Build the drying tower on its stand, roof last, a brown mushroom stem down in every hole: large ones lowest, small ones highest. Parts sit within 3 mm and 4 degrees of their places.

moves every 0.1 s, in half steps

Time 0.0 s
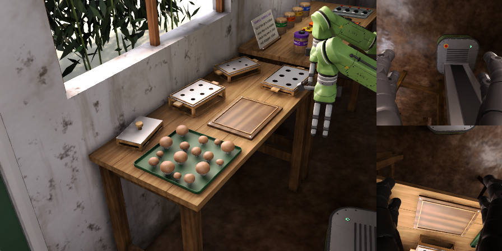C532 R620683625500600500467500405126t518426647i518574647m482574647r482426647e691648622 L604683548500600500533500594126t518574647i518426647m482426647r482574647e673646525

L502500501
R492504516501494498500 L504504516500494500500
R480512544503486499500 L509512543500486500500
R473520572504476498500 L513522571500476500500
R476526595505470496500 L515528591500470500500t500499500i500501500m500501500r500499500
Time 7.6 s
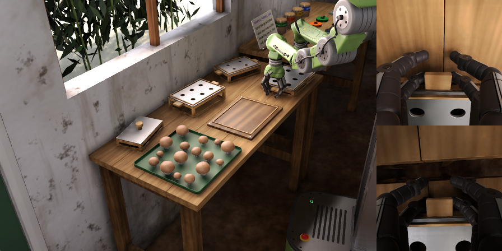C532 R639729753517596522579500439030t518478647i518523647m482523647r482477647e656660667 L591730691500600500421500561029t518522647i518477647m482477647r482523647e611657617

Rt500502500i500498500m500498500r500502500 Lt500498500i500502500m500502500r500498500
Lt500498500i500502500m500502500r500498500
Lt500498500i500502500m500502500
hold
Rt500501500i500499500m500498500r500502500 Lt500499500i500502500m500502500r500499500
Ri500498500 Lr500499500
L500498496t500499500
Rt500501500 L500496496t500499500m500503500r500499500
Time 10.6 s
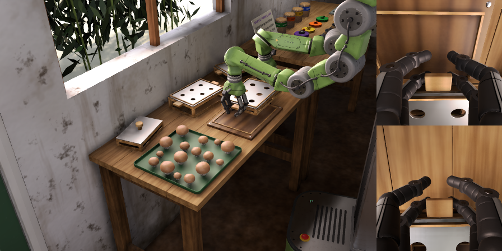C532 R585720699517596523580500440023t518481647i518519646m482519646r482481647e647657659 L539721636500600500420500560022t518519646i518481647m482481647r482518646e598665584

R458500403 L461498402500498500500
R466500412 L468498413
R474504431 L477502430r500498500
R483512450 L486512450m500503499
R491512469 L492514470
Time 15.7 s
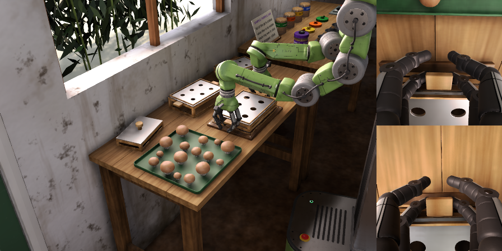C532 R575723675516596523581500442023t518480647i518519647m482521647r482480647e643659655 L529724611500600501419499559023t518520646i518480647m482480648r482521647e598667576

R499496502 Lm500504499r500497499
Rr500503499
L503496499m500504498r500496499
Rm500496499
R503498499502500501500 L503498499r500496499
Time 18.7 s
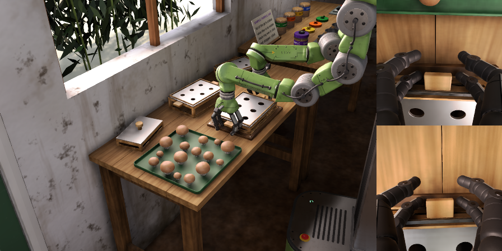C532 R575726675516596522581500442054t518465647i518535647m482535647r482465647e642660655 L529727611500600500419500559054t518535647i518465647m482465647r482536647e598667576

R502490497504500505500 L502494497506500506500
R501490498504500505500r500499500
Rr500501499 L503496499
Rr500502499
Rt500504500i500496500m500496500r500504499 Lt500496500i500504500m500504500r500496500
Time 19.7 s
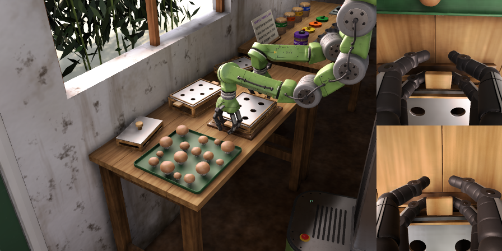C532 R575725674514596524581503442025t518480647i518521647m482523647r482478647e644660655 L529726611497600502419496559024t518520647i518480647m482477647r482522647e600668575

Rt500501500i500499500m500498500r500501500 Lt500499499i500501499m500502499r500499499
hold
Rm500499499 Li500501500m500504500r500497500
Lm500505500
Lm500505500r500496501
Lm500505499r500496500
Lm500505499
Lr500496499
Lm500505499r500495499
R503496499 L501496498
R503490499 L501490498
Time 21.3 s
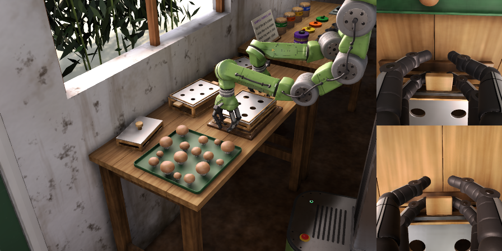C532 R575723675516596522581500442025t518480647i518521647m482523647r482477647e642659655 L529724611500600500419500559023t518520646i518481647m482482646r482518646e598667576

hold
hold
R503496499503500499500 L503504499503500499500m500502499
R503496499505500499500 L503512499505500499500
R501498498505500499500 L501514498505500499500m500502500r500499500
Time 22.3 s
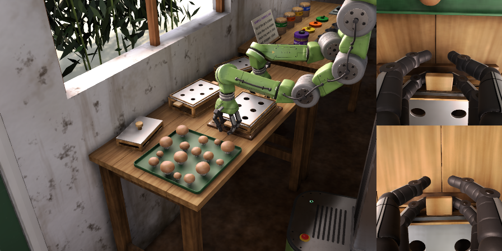C532 R575724674517595525581501442025t518480647i518521647m482523647r482477647e642659655 L529727611501600503419499559023t518520646i518481647m482481646r482519647e598668575

R501512503t500496500i500503500m500502500r500498500 L501504503496500500500t500509501i500491500m500491500r500509500
R501506503t500490500i500510500m500508500r500492500 L501504503497500498500t500514501i500486500m500483500r500516500
Rt500486500i500513500m500512500r500488500 Lt500512500i500487500
Rt500489500i500512500 Lm500488500r500511500
Ri500507500 Lm500496500r500508501
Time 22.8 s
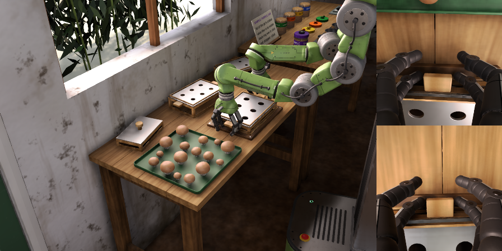C532 R575726675518596523581499442051t518466647i518533647m482533647r482467647e641660655 L529728611502600501419501559052t518534647i518466647m482465646r482533646e597667576

Lr500507501
Rt500499500
hold
hold
R501496498500500504500 L501494498501500505500
R502494497500500507500t500503500i500497500m500497500r500503500 L502488497502500508500t500497500i500503500m500503500r500499500
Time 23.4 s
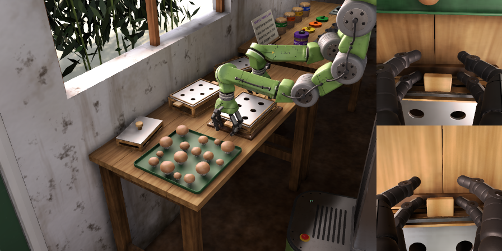C532 R575725675516596523581501442054t518465647i518535647m482535647r482465647e642660655 L529727611499600501419498559053t518535647i518465647m482464646r482538647e598667576

R504494498501500505500t500509500i500491500m500492500r500509500 L504488498t500491500i500509500m500508500r500491500
Rt500512500i500488500m500488500r500512500 L503494499501500503500t500488500i500512500m500512500r500488500
Rt500512500i500488500m500488500r500512500 Lt500488500i500512500m500512500r500488500
Rt500502499i500498499m500498499r500502499 Lt500494500i500506500m500507500r500488500
Rt500502499i500497499m500498499r500502499 Lt500496500i500505500m500505500r500494500
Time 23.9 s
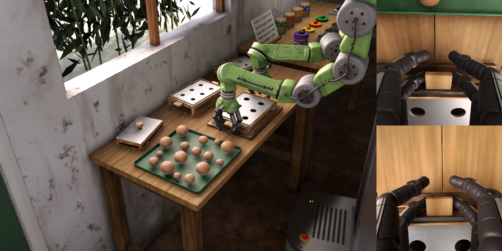C532 R575725674514596524581502442029t518478647i518523647m482523647r482477647e643660655 L529726611497600502419497559027t518521647i518478647m482477647r482524647e599668575

Rt500501500i500499500m500499500r500501500 Lm500504500r500495500
Rt500503500i500497500m500497500r500503500 Lt500498499i500503499m500502499r500499499
Lt500499500i500501500m500503500r500498500
hold
Lt500501500m500503500r500497500
hold
Lm500503499r500497499
Lr500497499
Lm500503499
Lm500503499r500497499
hold
Lm500504499r500496499
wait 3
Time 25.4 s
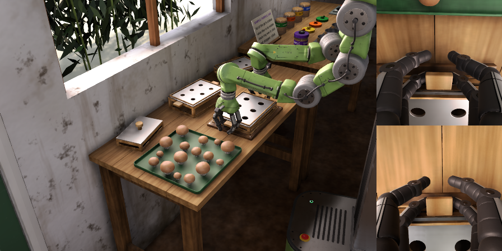C532 R575725674514596524581502442025t518480646i518521646m482523646r482478646e643660655 L529726611497600502419497559023t518520646i518481647m482480647r482520647e599668575

hold
hold
Lm500504499
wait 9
Lr500496498
hold
hold
Lr500497499
Lm500503499
Lr500498500
hold
hold
Lr500498500
hold
Lm500502499r500499500
hold
hold
hold
hold
hold
Lm500501500
hold
Lr500500499
hold
hold
R503490499 L503490499
R503484499 L503484499r500499500
R500486500498500499500 L502484501499500497500
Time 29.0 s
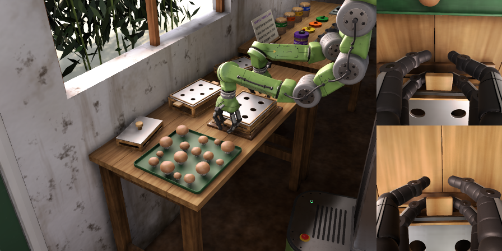C532 R575724674514596524581502442025t518480646i518521646m482523646r482478646e643660655 L529725611497600502419497559023t518520646i518481647m482481647r482520646e600668575

R499492502496500495500 L499490502496500495500
R499494502 L499492502r500499500
hold
Lr500499500
hold
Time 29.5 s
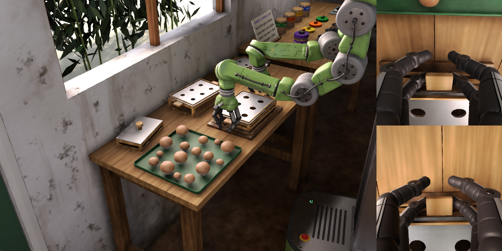C532 R575723675517596522581499442025t518480646i518521646m482523646r482478647e642659655 L528724611500600500419500559023t518520646i518481647m482481647r482520647e598667576

L503498499
R502498501503500502500 L502504501504500500500r500498500
R502498501506500501500 L502508501507500500500
R503500499 L503510499m500501499
R501504498503500502500 L502508497
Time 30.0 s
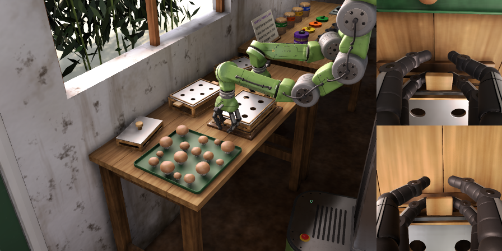C532 R575723675516596525581501442025t518480646i518521646m482523646r482478647e642659655 L529725611500600503419498559023t518520646i518481647m482481647r482520647e598667575

R502504497502500501500 L502504497502500501500
R503502495 L502500497m500501500
R502506497496500500500 L502502497497500501500
R501512498494500499500 L503504499494500499500t500503500i500497500m500498500r500502499
R501510503t500496500i500503500m500502500r500498500 Lt500508500i500491500m500491500r500509499
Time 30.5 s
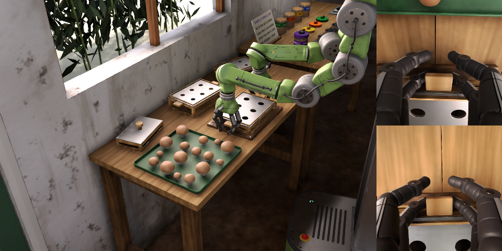C532 R575725674516596524581501442025t518480646i518521646m482523647r482478647e642660655 L529727611499600502419498559023t518520646i518481647m482480647r482519647e598668575

R501506503t500490500i500509500m500508500r500491500 L501502503t500513500i500486500m500485500r500515500
Rt500486500i500513500m500512500r500487500 Lt500512500i500487500m500486500r500514500
Ri500512500m500511500r500489500
Ri500507500 Lm500497500r500504500
Rm500503500 Lm500499500
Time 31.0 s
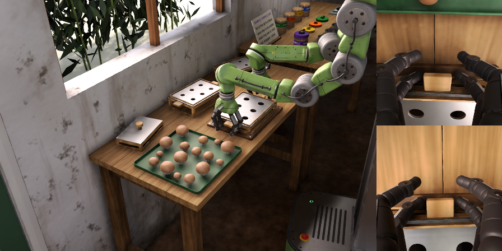C532 R575726675516596523581500442052t518466646i518534646m482534646r482466646e641660655 L529727611500600501419499559053t518534646i518466647m482465647r482534646e598667576

hold
hold
R503496499501500503500 L502494497501500503500
R502492497501500505500t500502500i500497500m500497500r500503500 L503490495501498505500t500497500i500503500m500503500r500497500
R502492497t500508500i500492500m500492500r500508500 Lt500492500i500509500m500508500r500492500
Rt500511500i500488500m500488500r500512500 Lt500488500i500512500m500512500r500488500
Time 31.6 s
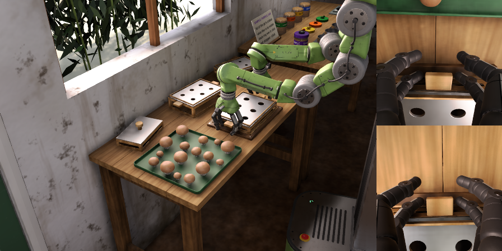C532 R575725674514596523581502442052t518466646i518533646m482534647r482466646e643660655 L529727611498600502419497558051t518533646i518466647m482466647r482534646e599668575

Rt500511500i500488500m500488500r500512500 Lt500488500i500513500m500512500r500488500
Rt500501500i500498500m500498500r500502500 Lt500499500i500503500m500502500r500498500
Rt500501500i500499500m500498500r500502500 Lt500499500i500503500m500502500r500498500
Rt500504500i500497500m500496500r500503500 Lt500497500i500503500m500504500r500496500
Rt500502500i500498500m500497500r500503500 Lt500497499i500503499m500503499r500497499
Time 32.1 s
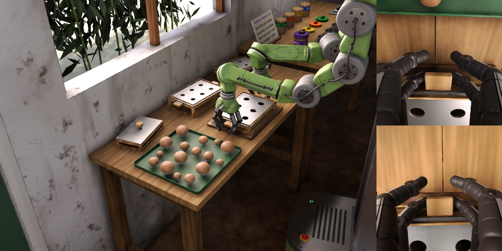C532 R575725674514596523581502442031t518476646i518523646m482523647r482477647e643660655 L529726611498600501419497558028t518523647i518478647m482477647r482523647e599668575

Ri500498500
Rt500499500i500498500m500498500r500502500 Lt500499500i500502500m500502500r500499500
Li500502500m500502500
Rt500501500m500498499
hold
Rr500501499
hold
Li500499500m500502500r500498500
hold
Lm500503500
Lr500498500
hold
Lr500497499
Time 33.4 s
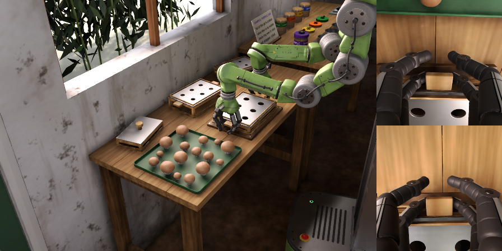C532 R575725674514596524581502442026t518478646i518520646m482521646r482479646e643660655 L529727611498600501419497558023t518520646i518481646m482480647r482520647e599668575

hold
Lm500503499
hold
hold
hold
hold
Lr500497499
hold
hold
hold
Lm500503499
Lr500497500
hold
hold
Lr500497499
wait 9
Lm500504498
hold
hold
Lm500503499
Lr500498498
hold
Lm500502500r500498499
hold
Lm500501500
Lm500501500
hold
hold
R503490499 L503490499m500501500r500498500
R503484499 L503482499
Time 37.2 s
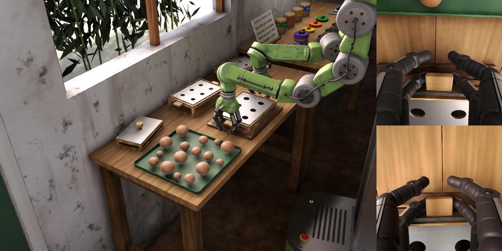C532 R575725674514596524581502442026t518478646i518520646m482521646r482479646e643660655 L529726611498600501419497558023t518520646i518481646m482481647r482519646e599668575

R503484499498500499500 L503482499499500497500
R503488499496500495500 L504488500496500495500
L504494500498500496500
L502496501r500499500
R503498499
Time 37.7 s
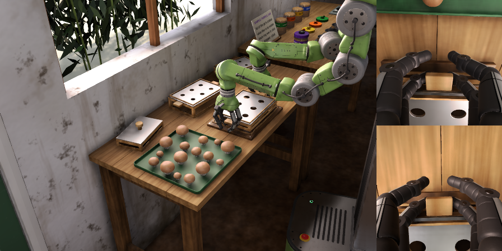C532 R575723674517596522581499442026t518478646i518520646m482521646r482479646e642659655 L529724611500600500419500558023t518520646i518481646m482481647r482519647e598667576

hold
L503498499
R503498499503500499500 L503504499503502499500
R503498499505500499500 L503508499
R503500499 L503510499503500499500
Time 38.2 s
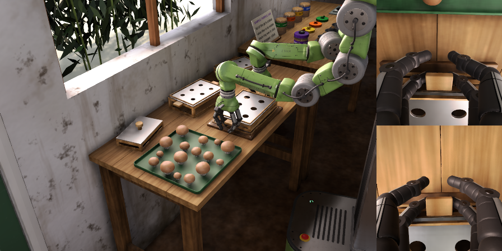C532 R575722675517596524581500441026t518478646i518520646m482521646r482479646e642659655 L529725611501600501419500559023t518520646i518481646m482481647r482519647e598667576

R504504498 L501508498
R505504496 L502504497
R503502495 L502500497r500498499
R502506497497500501500 L502502497498500499500
R500512500496500500500m500499500 L501504498497500498500t500503500i500497500m500498499r500502499
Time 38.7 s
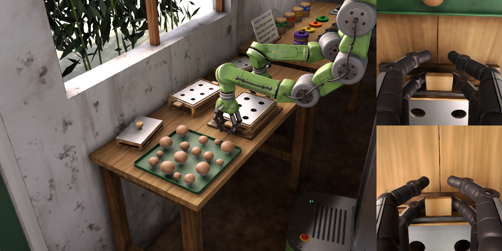C532 R576724674517596524581500442026t518478646i518520646m482521646r482478646e642659655 L529727610501600501419500559023t518520646i518481646m482481647r482519647e598667575

R501512503496500500500t500497500i500504500m500503500r500498500 L502504501496500500500t500508500i500491500m500491499r500509499
R501506503t500491500i500510500m500509500r500492500 L502502504t500513500i500486500m500483499r500516499
R502500501498500499500t500488500i500514500m500513500r500488500 Lt500512500i500487500m500483500r500516500
Rt500490500i500512500m500511500r500489500 Lm500490500r500510500
R503500499 Lm500497501r500503501
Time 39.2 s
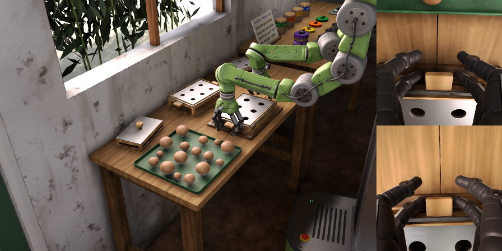C532 R575726674518596521581498442049t518467646i518532647m482532646r482468647e641660655 L529728611501600499419501559051t518534646i518467647m482464646r482535646e598667576

hold
hold
Lm500501500
R503496502 L501494498
R510480518499500502500e510486503 L501474494e497500501
R517464538495500504500 L501452487500496500500
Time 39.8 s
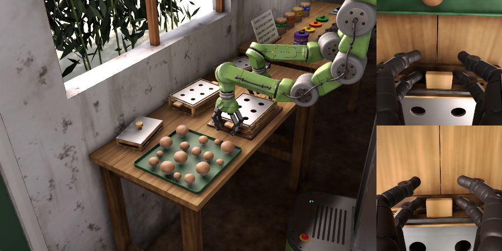C532 R576725675518596521581498442054t518465646i518535646m482534646r482465646e642659656 L529727610501600499419501559053t518535646i518465647m482465647r482535647e598667576

R526458562493500508500 L499448460500484500500
R533462581490500508500 L496458430500474500500t500503500i500497500m500498500r500503500
R537464590490500508500 L492474412500468500500m500497500
R538462593491500507500 L492488404500466500500t500503500i500497500
R538462593491500507500 L493496407500468500500
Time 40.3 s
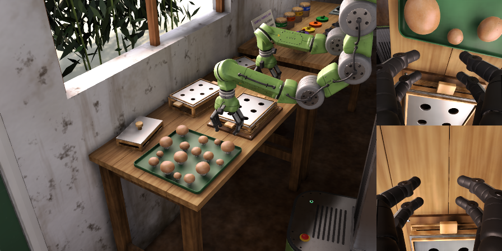C532 R584715696511599512581499442054t518465646i518535646m482534646r482465646e649655659 L528717593501600501408500539058t518537646i518463646m482463647r482537647e600667570

R536464592490500508500 L494498417497472501500
R538466593490500508500 L495496434497476501500
R538464593493500508500 L498498452500482500500
R535466589493500508500 L499498474500490500500
R532468580493500508500
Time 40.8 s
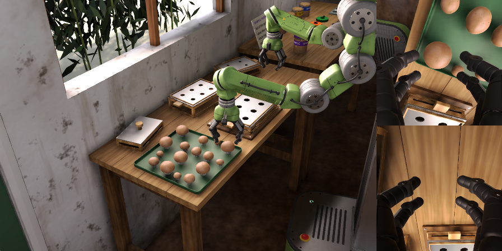C532 R593706720503600503581500442054t518465646i518535646m482534646r482465646e648651666 L526716577500600501402500521059t518538646i518462646m482462647r482538647e601667565

R527474563494500506500
R521480547496500502500
R512490523497500501500
hold
hold
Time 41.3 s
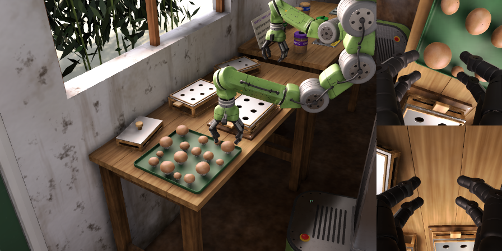C532 R597702730500600499581500442054t518465646i518535646m482534646r482465646e646649672 L526716577500600500402500521059t518538646i518462646m482462647r482538647e601667565

R501498498
L501502498t500497500i500503500m500503500r500497500
L504516498t500498500
L508532495t500494499i500508499m500508499r500492499
L506538494t500497500i500503500m500503500r500497500
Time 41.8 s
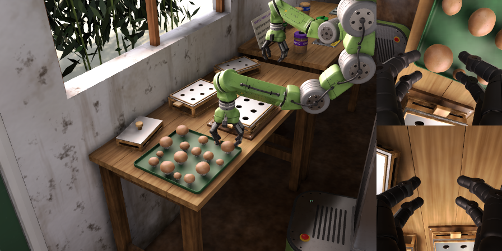C532 R597702730500600499581500442054t518465646i518535646m482534646r482465646e646649672 L527720577501600500402501521053t518535646i518466646m482465647r482535647e602668565

L504532498t500496500i500505500m500505500r500495500
L501520498t500499500i500501500m500501500r500499500
L501508498t500496500i500504500m500505500r500495500
Lt500496500i500504500m500505500r500495500
L503500499i500504500
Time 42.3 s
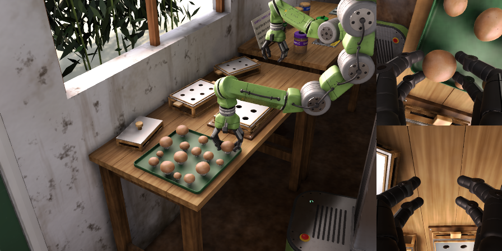C532 R597702730500600499581500442054t518465646i518535646m482534646r482465646e646649672 L527725576501600500402501521043t518530646i518471646m482471646r482529646e603670565

Lt500496500i500504500m500501500r500495500
Lt500501500i500504500m500499500r500499500
Lt500501500i500500501m500501500
Lt500497500i500505499m500507499r500495499
L502496501t500493499i500508498m500510498r500491498
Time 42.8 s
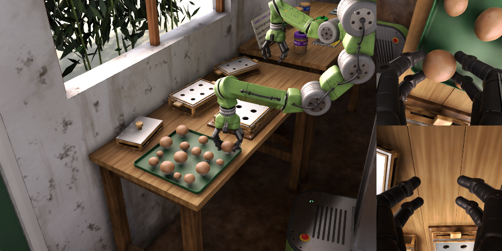C532 R597702730500600499581500442054t518465646i518535646m482534646r482465646e646649672 L527725577500600500402500521040t518529646i518473647m482472647r482527647e603670565

L506474513499502502500t500494499
L510454529499504502500
L521450559500508500500r500492498
L530458586501512498500
L535466600500514500500
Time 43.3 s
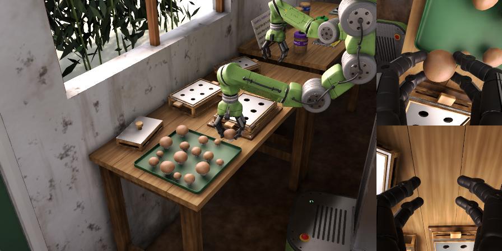C532 R597702730500600500581500442054t518465646i518535646m482534646r482465646e646649672 L531716588500600500403500526036t519527646i518475646m482473646r482525646e604668568

L535470605500516500500
L535472605501516498500
L535472605501514498500
L535480605503514499500
L537490606503516499500
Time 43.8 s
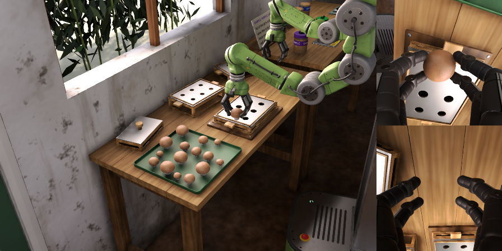C532 R597702730500600500581500442054t518465646i518535646m482534646r482465646e646649672 L540709616500600499408500539036t519527646i518475646m482474646r482525646e603665576

L537498606502516501500
L537502606500516500500
L536502608501514498500
L536502608503514499500
L536502603502514501500
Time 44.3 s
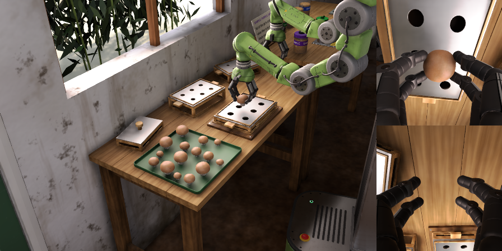C532 R597702730500600500581500442054t518465646i518535646m482534646r482465646e646649672 L549709645500600499414501551036t519527646i518475646m482474646r482525646e600663590

L533502597502514501500
L526508576503512499500
L519516551503508499500
L510512522
hold
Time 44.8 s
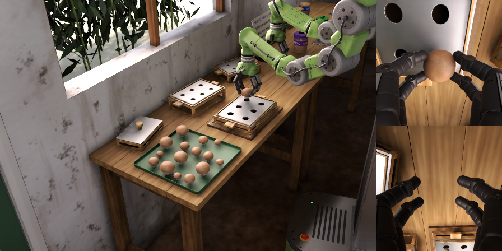C532 R597702731500600499581500442054t518465646i518535646m482534646r482465646e646649672 L556712663500600499419501559036t519527646i518475646m482474646r482525646e599660600

L499498497
hold
L499500497502500501500
L499502497
L500506496
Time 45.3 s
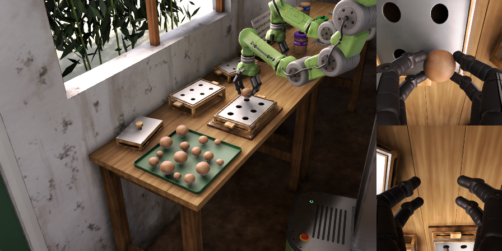C532 R597702730500600499581500442054t518465646i518535646m482534646r482465646e646649672 L555713663500600500419500559036t519527646i518475646m482474646r482525646e599660600

L500512496
L502520497
L501520498
L501518498i500504499m500505499r500495499
L501514498t500499500i500501500m500502500r500498500
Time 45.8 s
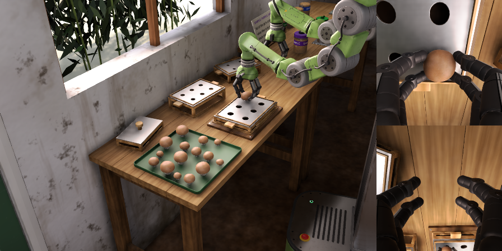C532 R597702730500600499581500442054t518465646i518535646m482534646r482465646e646649672 L555717662500600500419500559036t519527646i518475646m482474646r482525646e600662600

Lt500501500i500499500m500499500r500501500
Lt500502500i500499500m500499500r500501500
L502500497t500502500i500498500m500498500r500502500
Lt500503500i500498500m500498500r500503500
Lt500504500i500494500m500496500r500506500
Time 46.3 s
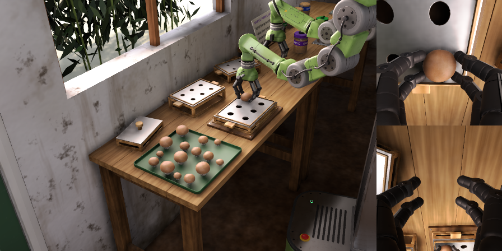C532 R597702730500600499581500442054t518465646i518535646m482534646r482465646e646649672 L555718662500600500419500559041t519530646i518473646m482471647r482528647e600662599

Lt500503500m500496500
hold
Li500498500
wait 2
L500498496
hold
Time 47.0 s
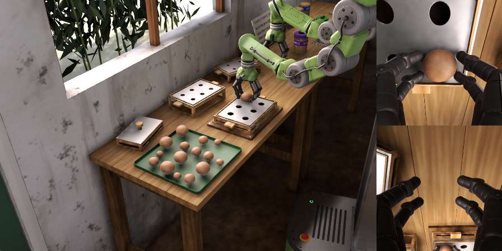C532 R597702730500600499581500442054t518465646i518535646m482534646r482465646e646649672 L555718662500600500419500559049t519533646i518468646m482468647r482533647e600662599

hold
hold
R501498503 L498472492
R499498506 L492446481500498500500
L476446455500494500500
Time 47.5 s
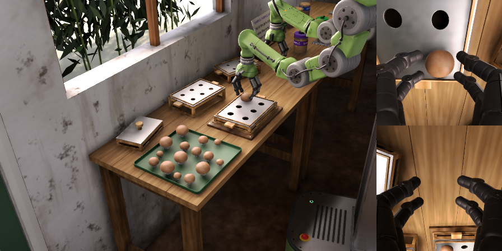C532 R597702732500600499581500442054t518465646i518535646m482534646r482465646e646649672 L554712660500600500418500558049t519533646i518468646m482468647r482533647e599661598

R500498500 L461464425500492500500t500503500i500497500m500497500r500503500
L451484407500490500500t500505500i500494500m500494500r500505500
L446498403500488500500t500505500m500495500r500505500
L445506402498488499500
L445508404498488499500
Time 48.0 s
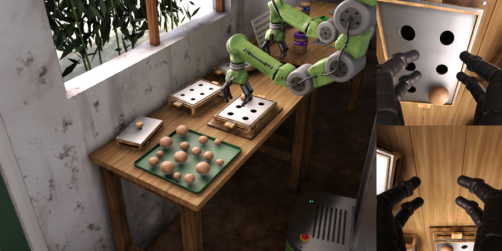C532 R597702731500600499581500442054t518465646i518535646m482534646r482465646e646649673 L540709636500600500413500550059t519538646i518462646m482463647r482537647e598663587

L445506404500488500500
L446506403500488500500
L446506403499488502500
L446506403497490501500
L446506403497490501500
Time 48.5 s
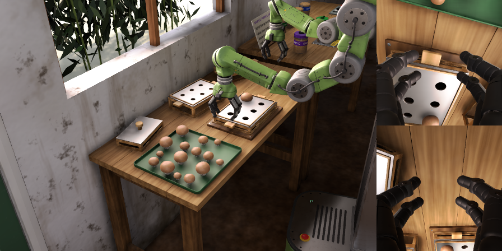C532 R597702732500600499581500442054t518465646i518535646m482534646r482465646e646649673 L527711614500600501409500541060t519538646i518462646m482463647r482538647e594664578

L447506405499488502500
L450506409499488502500
L454504417500490500500
L462504431500492500500
L473502449499494502500
